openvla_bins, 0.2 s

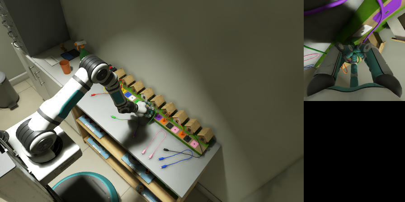R -4 65 1433, 68 13 72, 56 -74 -39, 9, tips 0 -12 145, 11 -3 145, 9 10 146, -8 9 146, -11 -4 145. Base. Camera 1203, 6 -64 -77

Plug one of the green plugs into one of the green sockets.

127 129 128 126 126 129 0 128 128 128 128 128 128 128 128 128 128 128 128 128 128 128 128 128 128
